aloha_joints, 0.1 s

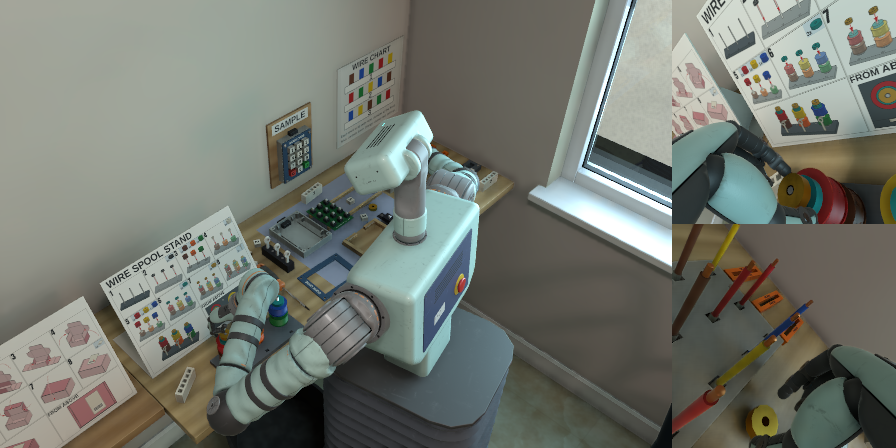R joints 9 57 8 56 43 -84 104, 319 -751 28, 0 0 -100, -17 -99 0, 25, tips 13 13 104, 13 65 105, 5 37 63. L joints 34 37 -47 124 70 -147 149, 408 164 114, -1 -1 -100, -85 -53 1, 21, tips 13 -16 105, 13 -63 105, 6 -37 62. Torso joints 289. Base. Camera -379 940 1441, 39 -63 -67, -85 -52 0
[0.601, 0.640, -0.828, 2.173, 1.228, -2.569, 2.604, 0.26, 0.013, -0.016, 0.105, 0.013, -0.063, 0.105, 0.006, -0.037, 0.062, 0.160, 0.986, 0.142, 0.978, 0.746, -1.470, 1.809, 0.31, 0.013, 0.013, 0.104, 0.013, 0.065, 0.105, 0.005, 0.037, 0.063, 0.289, 0.000, 0.000, 0.000]

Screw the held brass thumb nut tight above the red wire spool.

[0.602, 0.639, -0.830, 2.171, 1.229, -2.573, 2.604, 0.24, 0.013, -0.019, 0.105, 0.013, -0.061, 0.105, 0.006, -0.037, 0.062, 0.161, 0.986, 0.141, 0.977, 0.746, -1.470, 1.809, 0.31, 0.012, 0.013, 0.105, 0.013, 0.066, 0.105, 0.005, 0.037, 0.063, 0.289, 0.000, 0.000, 0.000]
